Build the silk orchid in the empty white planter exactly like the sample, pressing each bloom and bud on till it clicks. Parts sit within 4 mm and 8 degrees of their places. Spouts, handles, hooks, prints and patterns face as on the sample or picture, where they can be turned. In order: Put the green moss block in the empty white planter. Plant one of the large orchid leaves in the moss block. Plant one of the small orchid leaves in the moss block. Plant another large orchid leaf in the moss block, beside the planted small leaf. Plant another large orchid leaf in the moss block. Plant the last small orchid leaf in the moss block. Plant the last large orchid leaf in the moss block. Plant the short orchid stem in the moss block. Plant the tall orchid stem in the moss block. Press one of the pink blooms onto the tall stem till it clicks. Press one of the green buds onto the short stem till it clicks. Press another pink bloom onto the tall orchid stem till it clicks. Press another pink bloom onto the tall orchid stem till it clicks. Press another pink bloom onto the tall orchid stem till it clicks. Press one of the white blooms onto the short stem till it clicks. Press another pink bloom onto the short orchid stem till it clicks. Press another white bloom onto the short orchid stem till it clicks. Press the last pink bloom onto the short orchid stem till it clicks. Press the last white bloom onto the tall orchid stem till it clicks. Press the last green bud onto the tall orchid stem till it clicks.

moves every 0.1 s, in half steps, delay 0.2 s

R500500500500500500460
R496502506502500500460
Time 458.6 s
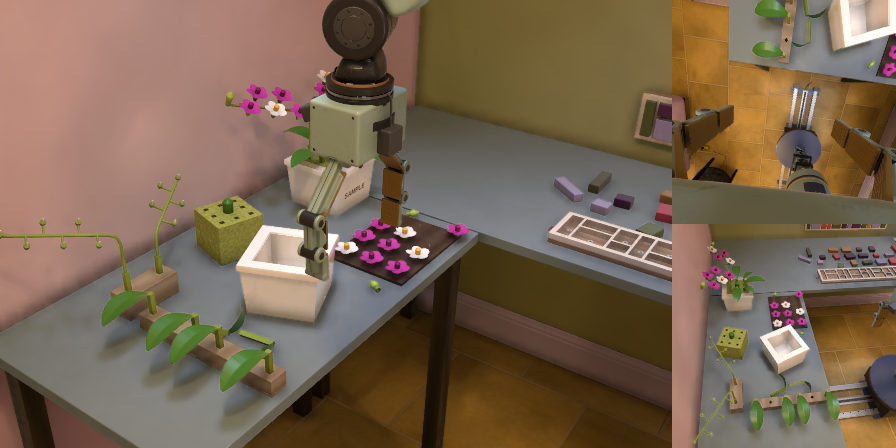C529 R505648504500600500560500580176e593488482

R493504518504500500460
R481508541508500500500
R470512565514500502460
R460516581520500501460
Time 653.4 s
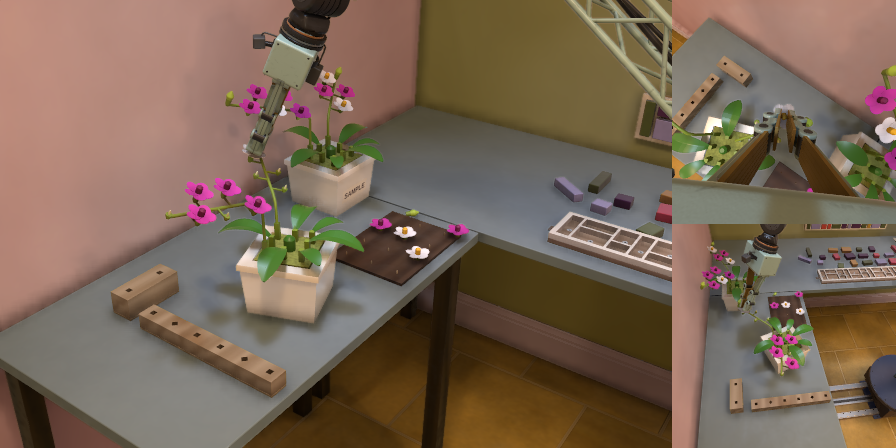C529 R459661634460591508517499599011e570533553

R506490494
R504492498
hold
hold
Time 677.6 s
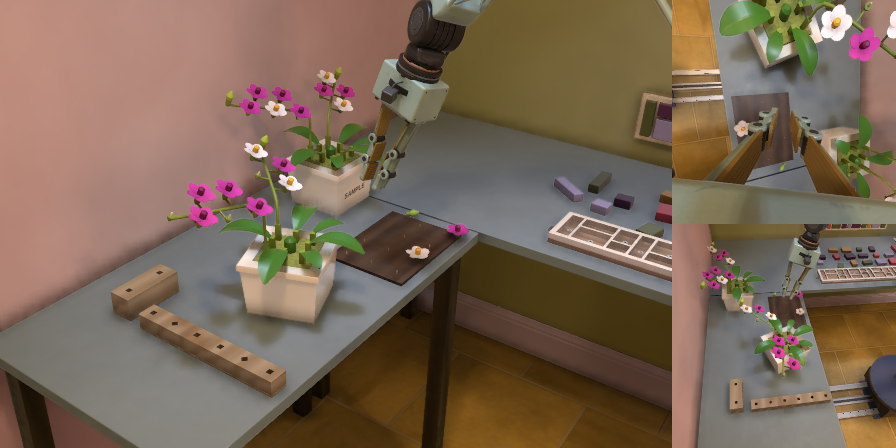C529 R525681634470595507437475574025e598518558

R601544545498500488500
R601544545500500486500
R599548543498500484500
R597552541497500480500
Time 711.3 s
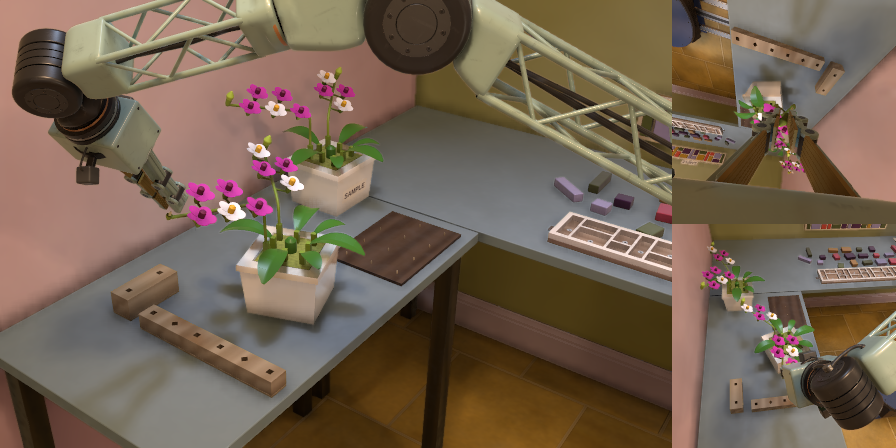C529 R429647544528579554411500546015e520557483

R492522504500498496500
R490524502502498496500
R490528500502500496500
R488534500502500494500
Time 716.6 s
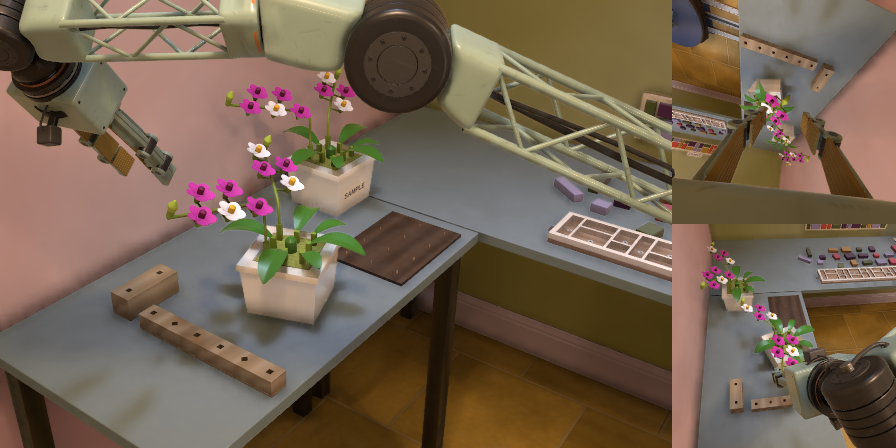C529 R422629536529579553411502545070e515566479

hold
hold
hold
R500498500
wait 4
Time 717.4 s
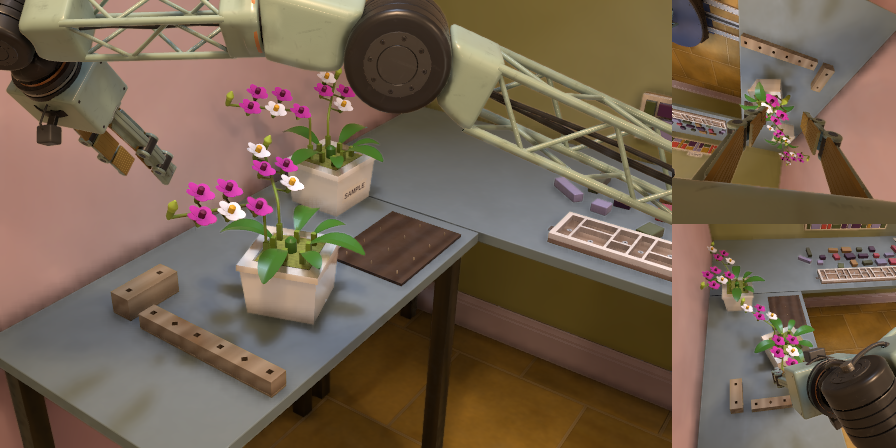C529 R422629536529579553411502545070e515566479

done
